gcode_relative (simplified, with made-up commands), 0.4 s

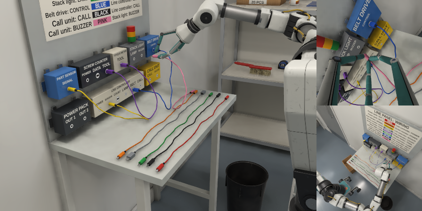R 754 -367 208, 76 9 -65, -65 -7 -76, 13, tips 0 -24 199, 7 2 197, -7 2 197. Base. Camera -56 759 584, 54 -73 -41, -81 -58 -4

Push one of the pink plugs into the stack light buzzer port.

G91 G1 X17.0 Y1.8 Z-1.5 A0.0 B0.0 C0.0 S0.0
